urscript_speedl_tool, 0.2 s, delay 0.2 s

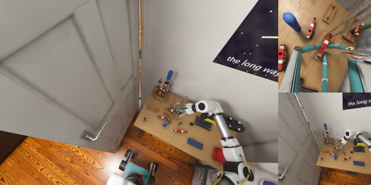R 310 917 356, -37 90 25, 48 -4 87, 28, tips 0 -19 200, 17 12 200, -18 12 200. Base. Camera 984, -1 86 51, 100 1 0

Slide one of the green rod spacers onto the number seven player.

speedl(in_tool([-0.044, 0.021, -0.075, -0.07, -0.08, 0.17]), a=5)
rq_move(198)
set_thumb([0.000, 0.006, -0.005])
set_index([-0.005, -0.007, -0.005])
set_middle([0.005, -0.007, -0.005])
set_base([0.000, 0.000, 0.00])
